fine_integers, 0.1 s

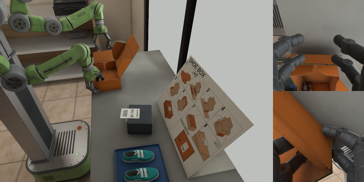R 390 -93 23, 18 9 -98, -64 -75 -18, 12, tips 18 -14 143, 18 13 142, -18 12 144, -18 -8 141. L 442 276 106, 1 -28 -96, 100 3 0, 44, tips 18 30 147, 18 -30 147, -18 -30 147, -18 30 147. Base. Camera 483 -938 658, 12 77 -63, 98 -18 -2
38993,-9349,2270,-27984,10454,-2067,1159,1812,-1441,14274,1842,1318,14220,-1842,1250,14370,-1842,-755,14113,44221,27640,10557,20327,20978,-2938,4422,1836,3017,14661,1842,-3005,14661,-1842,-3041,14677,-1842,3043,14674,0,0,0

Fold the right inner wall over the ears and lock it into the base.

38999,-9345,1922,-27937,10415,-2097,33,1809,-169,13609,1842,-1207,12725,-1842,-717,13509,-1842,1765,12570,44336,27360,10774,19986,21280,-2818,4438,1836,3017,14659,1842,-2916,14660,-1842,-2982,14673,-1842,2984,14669,-7,5,1
